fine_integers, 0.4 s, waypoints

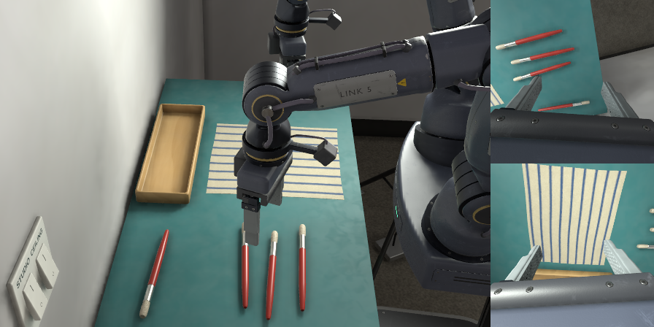R 431 -110 1069, 0 0 -100, -25 97 0, 91. L 424 353 1101, -1 0 -100, 24 97 0, 89. Base. Camera 350 1096 1783, 11 -78 -61, -99 -15 1
43105,-10982,106933,3935,-31125,32,9147,42402,35315,110096,-3823,-31125,29,8859,0,0,0

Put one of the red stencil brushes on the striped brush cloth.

41725,-15236,104933,8467,-30243,-18,2898,40873,32050,105096,-8329,-30248,-23,2837,30,-45,-3
